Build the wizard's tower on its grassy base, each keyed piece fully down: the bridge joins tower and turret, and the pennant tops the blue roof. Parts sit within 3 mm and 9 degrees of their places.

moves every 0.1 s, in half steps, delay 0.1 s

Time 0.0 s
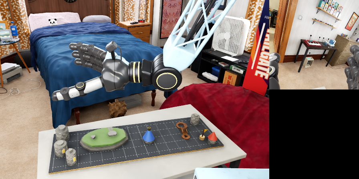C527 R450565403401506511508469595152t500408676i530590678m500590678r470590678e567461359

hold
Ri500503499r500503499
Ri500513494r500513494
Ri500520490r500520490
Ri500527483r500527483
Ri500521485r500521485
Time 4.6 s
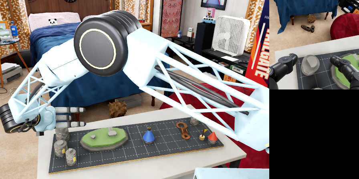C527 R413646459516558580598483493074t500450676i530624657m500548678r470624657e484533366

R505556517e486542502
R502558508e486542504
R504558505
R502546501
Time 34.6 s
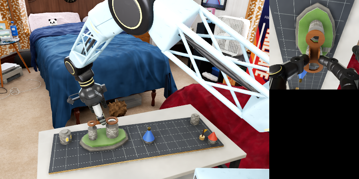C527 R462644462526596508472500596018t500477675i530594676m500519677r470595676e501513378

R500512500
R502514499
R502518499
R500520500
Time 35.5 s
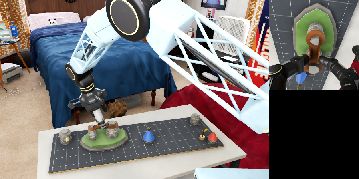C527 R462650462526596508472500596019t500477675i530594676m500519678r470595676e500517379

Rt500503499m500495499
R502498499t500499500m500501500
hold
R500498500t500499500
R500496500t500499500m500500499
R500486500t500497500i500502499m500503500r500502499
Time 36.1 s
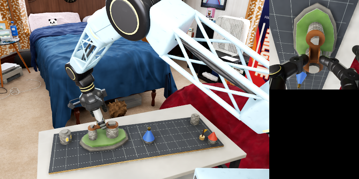C527 R462649462526596508472500596022t500475676i530594676m500521678r470595676e500517379

R506476500500498500500t500492500i500511494m500508500r500511495e503484489
R527460501498488501500t500489500i500517491m500511500r500516491
R554450502494474502500t500488500i500517490m500512500r500520488
R586458505488460503500t500488500i500515490m500512500r500518488
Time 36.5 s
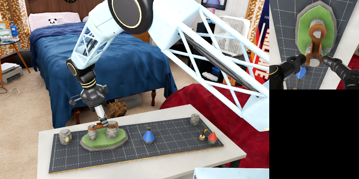C527 R465643462526596509466500594039t500467676i530608669m500530678r470607670e501513378

R605476505484452502500t500493500i500513491r500513491
R612492507484448502500i500510493r500507494
R609494505484446502500i500506495r500503497
R611494505484448502500r500502498
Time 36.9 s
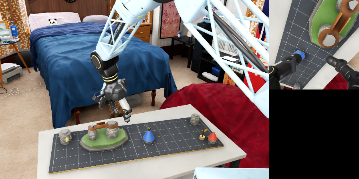C527 R486639463520598508435508576057t500459676i530624658m500539678r470622659e517498382

R611496505484448502500i500502498
R609498505484448502500
R609498505484448502500r500504496
R612500507484448502500
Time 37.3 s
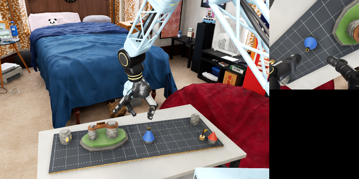C527 R509638463516599504411513544057t500459676i530622659m500540678r470622659e535488388

R612502507484448502500e581480530
R609502505484448502500r500504496e580484526
R609502503484448502500r500503497e582486527
R609502505484448502500e582490527
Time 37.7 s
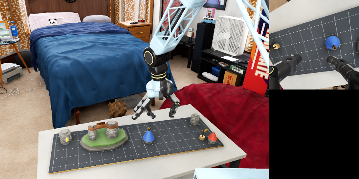C527 R532639464514599499401514505058t500459676i530622659m500540678r470622660e552484394

R612504507484448502500e580494526
R609508505484448502500e580498526
R609508505485448504500r500503497e577500525
R609508505485448504500e575502523
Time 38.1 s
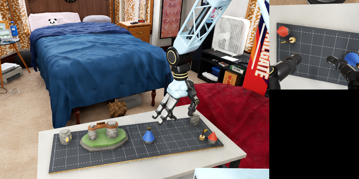C527 R555640465514599494407511466058t500459676i530622659m500540678r470621660e570482400

R609512503486448502500e572506522
R608516502486450502500r500503497e570510522
R602520501486454502500
R581524501490464501500r500503497
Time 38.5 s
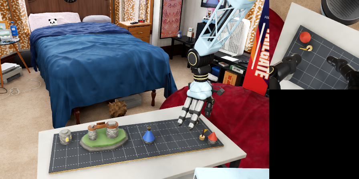C527 R578643465515598489426503433058t500459676i530622659m500540678r470619662e585483404

R556526499494476500500r500503497
R526516497496488501500r500503497
Rr500503497
Rr500503497
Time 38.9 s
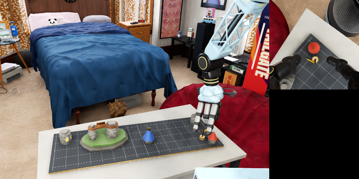C527 R589647465516598486437499422058t500459676i530622659m500540678r470617664e594486408

Rr500504496
Ri500503497
Rr500506495
R503510497
R509526494
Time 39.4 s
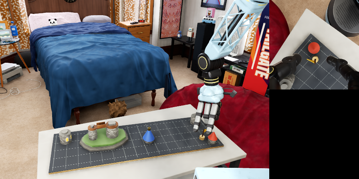C527 R588647465516598487437500422058t500459676i530622659m500540678r470616665e594486408

R512544491i500504496r500505496
R512556491r500505496
R508564492r500505496
R505566496r500504496
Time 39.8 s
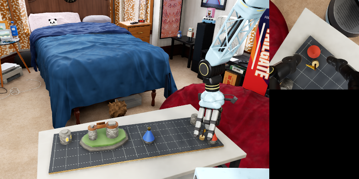C527 R590655463516598486437499422058t500459676i530622659m500540678r470620661e594490412

R503556497502500499500
R502540499
R500520500
R500508500
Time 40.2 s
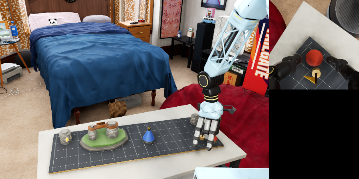C527 R591667463516598487437500422058t500459676i530622659m500540678r470624657e593497418

hold
hold
Rt500501500i500503498m500499500
Rt500505500m500495500
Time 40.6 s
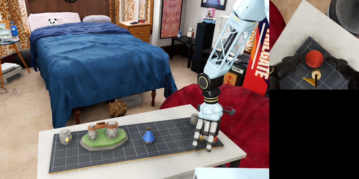C527 R591668463516598487437500422058t500459676i530622659m500540678r470624657e592498419

Rt500508500m500492500
Rt500511500m500490500
Rt500501500m500499500
Rt500504499i500497502m500494499r500497502
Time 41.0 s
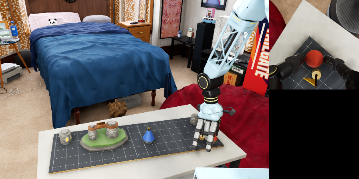C527 R591668463516598487437500422041t500467676i530624657m500532678r470624657e592498419

Rt500506499i500493506m500490498r500493506
Rt500508498i500492506m500488497r500492506
R500496500t500508498i500492506r500492506
R500484500t500508498i500492506m500489497r500492506
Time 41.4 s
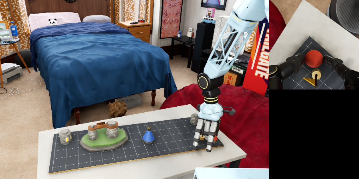C527 R591668463516598487437500422038t500468675i530617663m500529677r470617663e592498419

R498466499500502500500i500492505r500492505
R487438499500508500500i500492505r500492505
R470422498500518500500i500492505r500492505
R454430498498528501500i500492504r500492504
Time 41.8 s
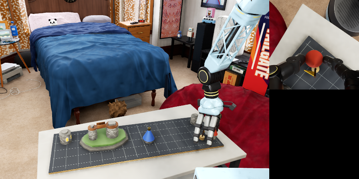C527 R589658463515598487434501425038t500468675i530608669m500529677r470608669e593493415

R443452497498536499500i500492504r500492504e471480477
R438470500498538499500i500493504r500493504e463490487
R435476499500540500500
R437480498500540500500i500495503r500496503
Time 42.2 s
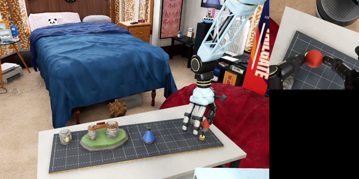C527 R577649462512598483417500444038t500468675i530599674m500529677r470599674e588487409

R439482498498538501500
R437484498498538501500
R439486498500540500500
R439488496500540500500
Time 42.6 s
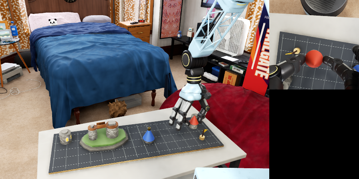C527 R564645462507598480405500470038t500468675i530595676m500529677r470596676e582487408

R437488498501538502500
R437490498501538502500
R439490498500538500500
R439490496500538500500
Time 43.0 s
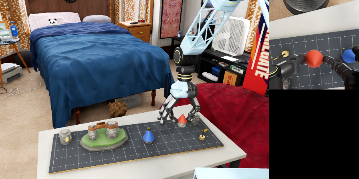C527 R551643462501598479400500499038t500468675i530595676m500529677r470595676e576486406

R439492496500538500500
R439492496501538502500
R439492498501540502500
R439492498500540500500e466500489
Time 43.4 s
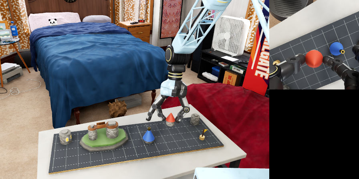C527 R537641461495598480404500527038t500468675i530595676m500529677r470595676e570486405

R439494496500538500500e463500487
R436496495501538502500
R439496496501538502500
R439494496500538500500
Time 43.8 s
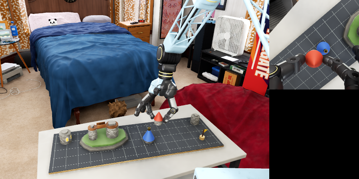C527 R524640461489598483415500553038t500468675i530595676m500529677r470595676e563486402

R437496497500538500500
R439496496500538500500
R441496495501538502500
R439496496501540502500
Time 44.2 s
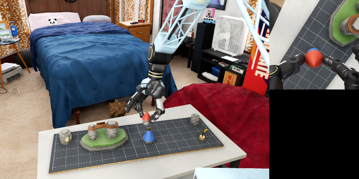C527 R511639460485598486433501575038t500468675i530595676m500529677r470595676e556486400

R437496497502540499500
R437498497500538500500
R436498495500538500500
R439498496502538499500
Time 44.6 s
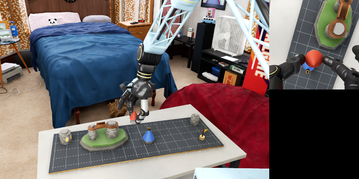C527 R498639460481598491458501591038t500468675i530595676m500529677r470595676e549487396

R438498494502538499500
R438500494501538502500e451508472
R439500496501538502500e450510470
R437500497502540499500e451510472
